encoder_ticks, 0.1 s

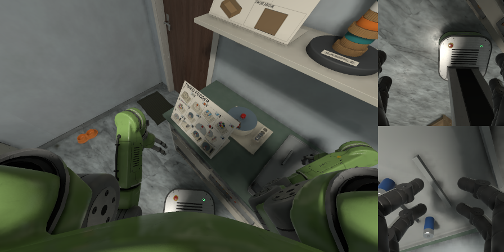R joints 62 12 22 79 132 130 52, 305 -642 90, 5 -16 -99, 95 31 0, 40, tips 18 -28 146, 18 28 147, -18 27 147, -18 -27 146. L joints 3 -64 90 91 110 160 -164, 325 211 180, 0 0 -100, 0 -100 0, 126, tips 18 74 147, 18 -74 147, -18 -74 147, -18 74 147. Torso joints 749. Base. Camera 100 2 781, 53 3 -85, 6 -100 0
2758,2190,2295,2945,3544,3528,2643,40,18,-28,146,18,28,147,-18,27,147,-18,-27,146,2087,1325,3070,3079,3294,3867,183,126,18,74,147,18,-74,147,-18,-74,147,-18,74,147,749,0,0,2048

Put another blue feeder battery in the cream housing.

2830,2223,2283,2910,3577,3493,2581,40,18,-27,146,18,29,146,-18,27,147,-18,-27,146,2086,1325,3070,3080,3294,3867,184,126,18,74,147,18,-74,147,-18,-74,147,-18,74,147,749,0,0,2048
